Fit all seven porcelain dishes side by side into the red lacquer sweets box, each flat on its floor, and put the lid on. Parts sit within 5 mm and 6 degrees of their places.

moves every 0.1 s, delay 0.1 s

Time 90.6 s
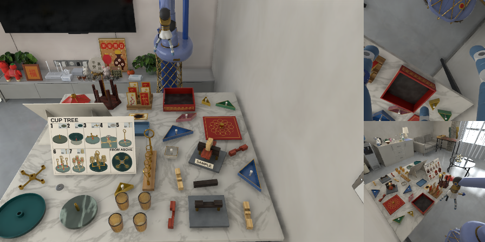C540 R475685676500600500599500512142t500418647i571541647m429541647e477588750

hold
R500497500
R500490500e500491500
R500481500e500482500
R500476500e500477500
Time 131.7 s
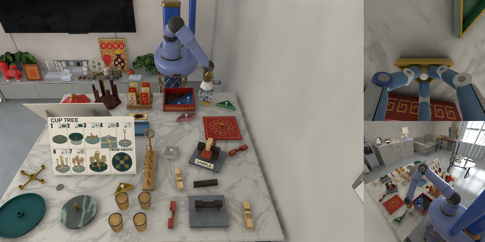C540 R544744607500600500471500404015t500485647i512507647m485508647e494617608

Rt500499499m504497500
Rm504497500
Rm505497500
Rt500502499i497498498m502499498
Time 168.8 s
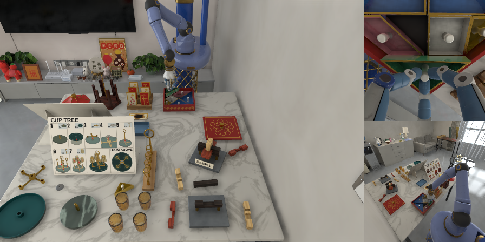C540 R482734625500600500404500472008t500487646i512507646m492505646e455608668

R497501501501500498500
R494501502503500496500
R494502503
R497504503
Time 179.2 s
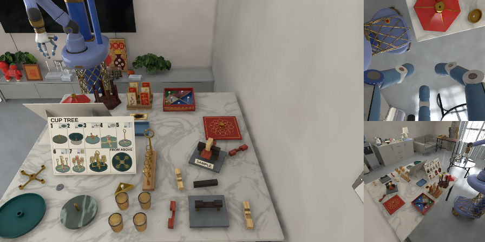C540 R286672628500600500433500425038t500473646i523513646m477514646e252587699

B501473538
B501469544
B501465549
B502460554
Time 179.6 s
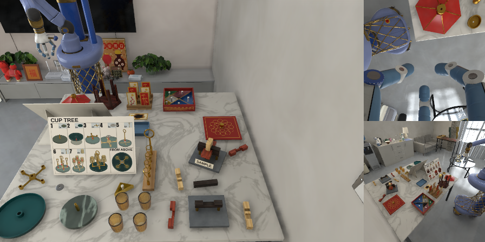C540 R286672626500600500443500418038t500473646i523513646m477514646e242587691

B502457559
B503455563
B503451568
B503449570
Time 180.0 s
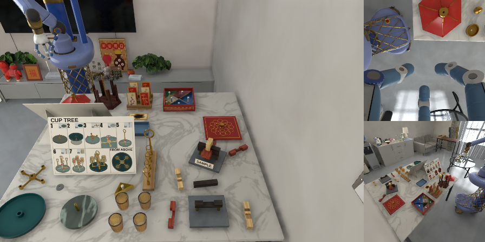C540 R286672624500600500456500410038t500473646i523513646m477514646e234587682

B503447574
B504445577
B505443579
B505441581
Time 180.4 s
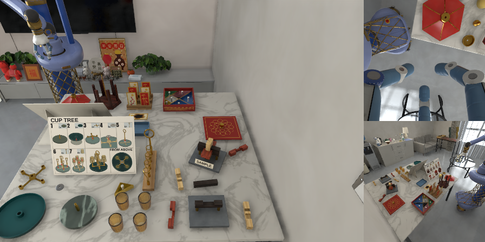C540 R286672621500600500476500403038t500473646i523513646m477514646e223587667

B504440583
B504440583
B505439585
B505439585
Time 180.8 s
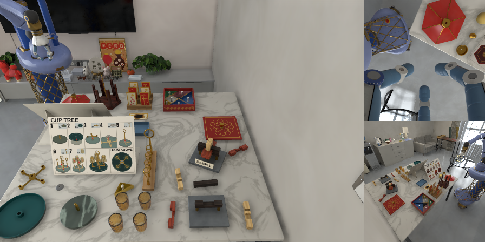C540 R288672617500600500503500400038t500473646i523513646m477514646e214587641

B505440584
B504440582
B504442581
B504442581
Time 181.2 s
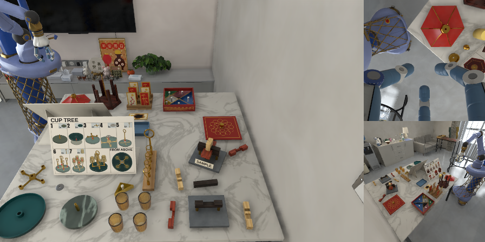C540 R290672613500600500525500403038t500473646i523513646m477514646e212587625

B504445577
B504446574
B504449570
B503452567
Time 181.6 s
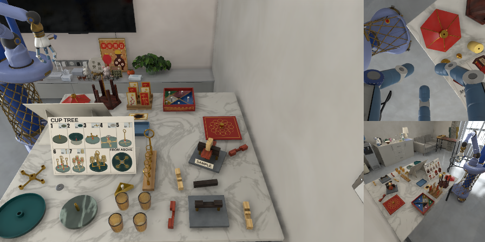C540 R292672611500600500546500411038t500473646i523513646m477514646e214587604

B502455563
B502458558
B502461554
B502465549
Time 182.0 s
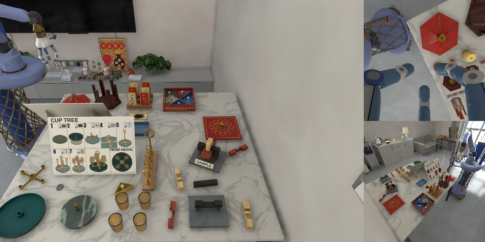C540 R295672609500600500563500423038t500473646i523513646m477514646e221587585

B501468544
B501472538
B501477531
B501481526
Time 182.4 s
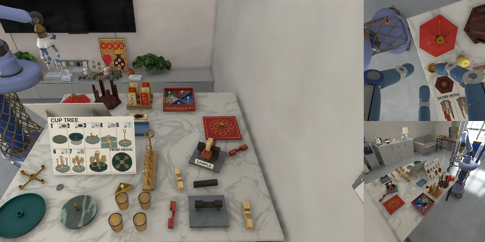C540 R297672608500600500572500431038t500473646i523513646m477514646e226587576

B500485521
B500490514
B500495507
B500498502
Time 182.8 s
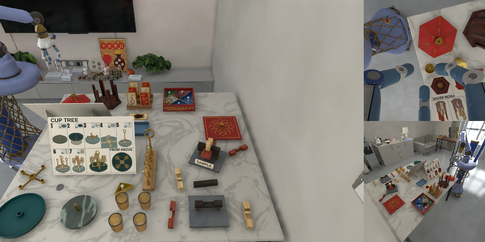C540 R298672608500600500576500435038t500473646i523513646m477514646e228587573

B500496500
B501491500
B501486500
B501481500
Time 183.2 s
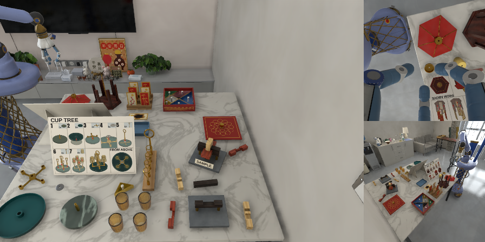C540 R299672606500600500576500435038t500473646i523513646m477514646e229587569

B501476500
B502471500
B502466500
B502463500
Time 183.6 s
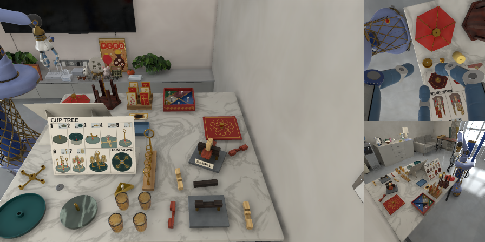C540 R300672597500600500576500435038t500473646i523513646m477514646e230587561

B502458500
B502454500
B503450500
B503449500
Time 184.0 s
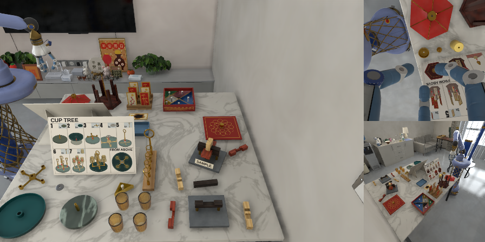C540 R302672577500600500576500435038t500473646i523513646m477514646e233587539

B503445501
B503444501
B503440500
B503440500
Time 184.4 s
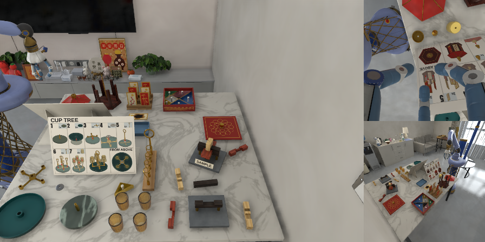C540 R306672555500600500576500435038t500473646i523513646m477514646e236587516

B504438500
B504438500
B503437501
B503437501
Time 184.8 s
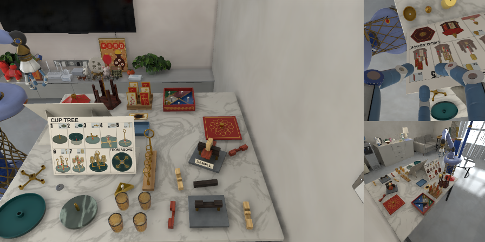C540 R309672532500600500576500435038t500473646i523513646m477514646e239587496

B503438500
B504439500
B504440500
B503442500
